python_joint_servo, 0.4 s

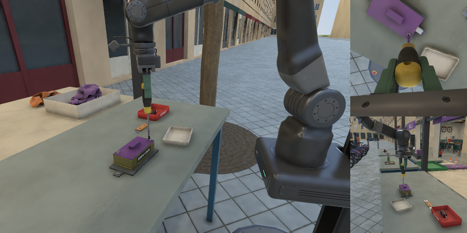R joints -11 30 77 0 73 169, 561 32 226, -2 -1 -100, 38 -92 0, 31. Torso joints 478. Base. Camera 364 643 404, 16 -91 -38, -99 -17 0
arm.servo_j([-0.195, 0.525, 1.350, -0.004, 1.282, 2.944])
arm.gripper.move(0.031)
torso.move(0.478)
base.move(0.000, 0.000, 0.000)

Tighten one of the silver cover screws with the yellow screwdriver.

arm.servo_j([-0.194, 0.520, 1.344, -0.006, 1.293, 2.813])
arm.gripper.move(0.000)
